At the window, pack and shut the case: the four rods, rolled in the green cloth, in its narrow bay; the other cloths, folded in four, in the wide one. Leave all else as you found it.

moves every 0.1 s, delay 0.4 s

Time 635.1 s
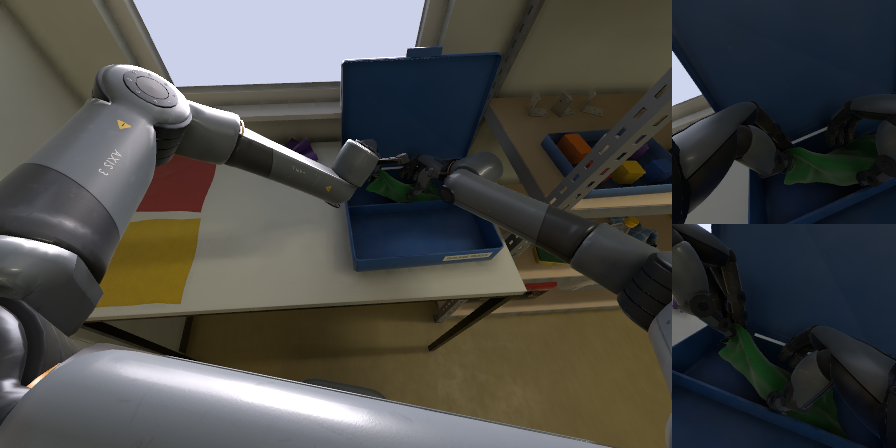C557 R552654381459591503493493600050t517513623i527580625m506581624r484580621e603583275 L529641385533593517510514401000t516465623i524449625m506449624r487452621e444555322 E510556

R497505500
R497505500
R498505500
R498505500
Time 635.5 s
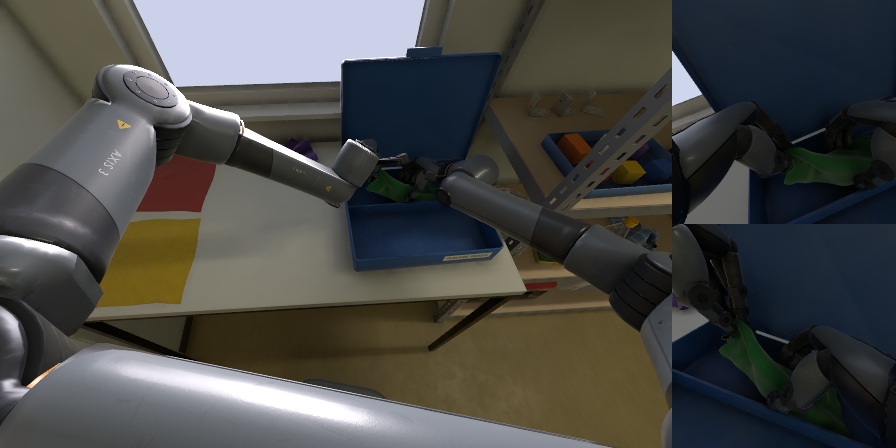C557 R551656382459591503493493600050t517513623i527580625m506581624r484580621e601584276 L529641385533593517510514401000t516465623i524449625m506449624r487452621e444555322 E510556

R497505499
R498504499
R499503499
R500499499t500497501
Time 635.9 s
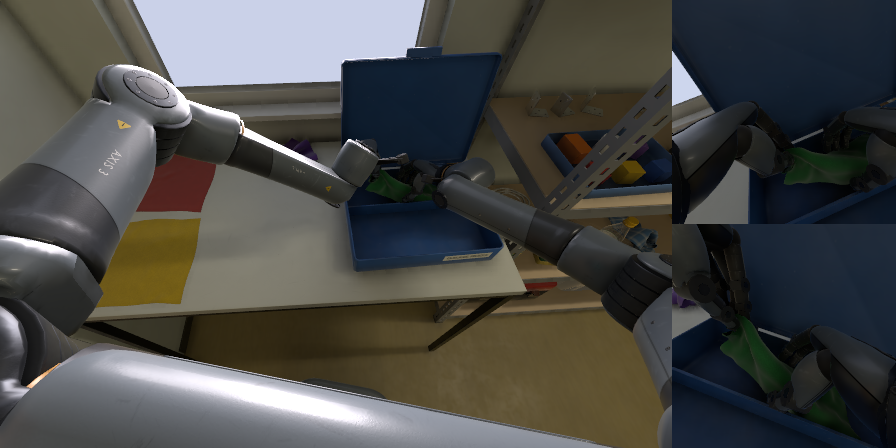C557 R550658382459591504493493600050t517513623i527580625m506581624r484580621e600585276 L529641385533593517510514401000t516465623i524449625m506449624r487452621e444555322 E510556

hold
hold
Rt499496500
hold
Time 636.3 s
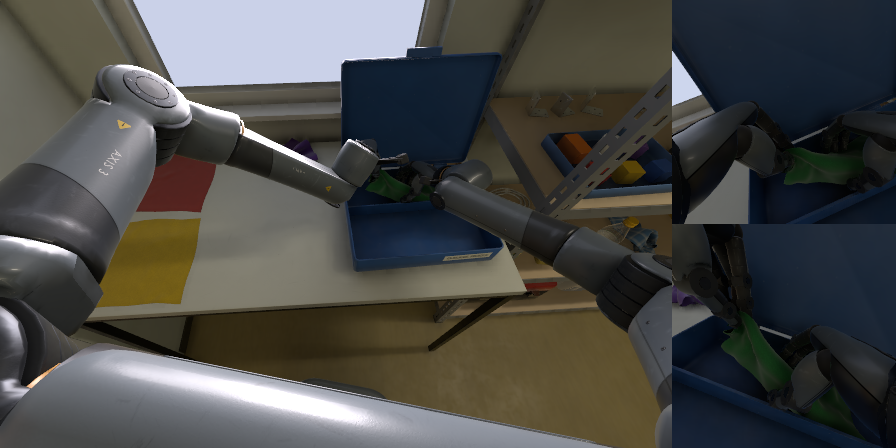C557 R549660382459591503493493600048t517516623i527580625m506581624r484580621e599586277 L529641385533593517510514401000t516465623i524449625m506449624r487452621e444555321 E510556

Rt499495500
R501500499t500503500i500496500m500496500r500496500
Rt500504500i500495500m500495500r500495500
Rt500505500
Rt500504500i500495500m500495500r500495500
Rt500504500i500495500m500496500r500495500
Rt500504500i500495500m500495500
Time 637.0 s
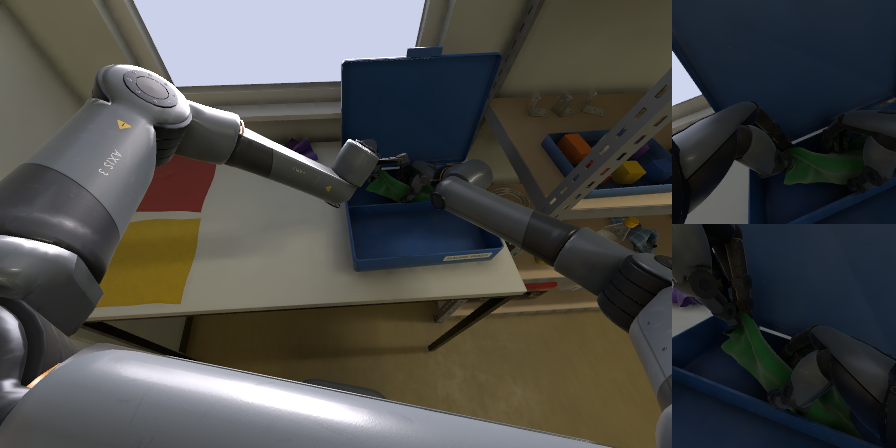C557 R550660382459591503493493600046t517516624i526578625m506579624r485579621e599586276 L529641385533593516510514401000t516465623i524449625m506449624r487452621e444555321 E510556

Rt500504500i500495500m500496500r500495500
Rt500505500i500495500m500496500r500495500
Rt500505500i500495500m500495500r500495500
Rt500505500i500495500r500495500
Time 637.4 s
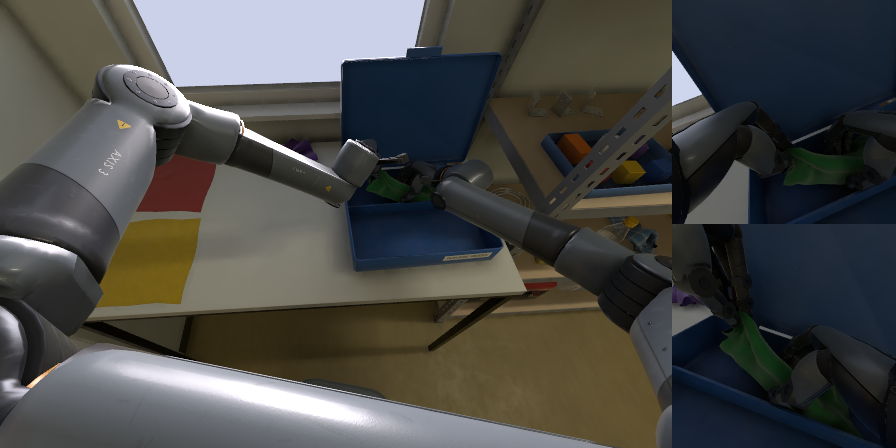C557 R550660382459591504493493600035t517521624i526572625m506573624r485573621e599586276 L529641385533593517510514401000t516465623i524449625m506449624r487452621e444555321 E510556

Rt500505499i500495500m500496500r500495500
Rt500505499i500495500m500495500r500495500
Rt500505500i500495500r500499500
Ri500495500m500495500r500501500
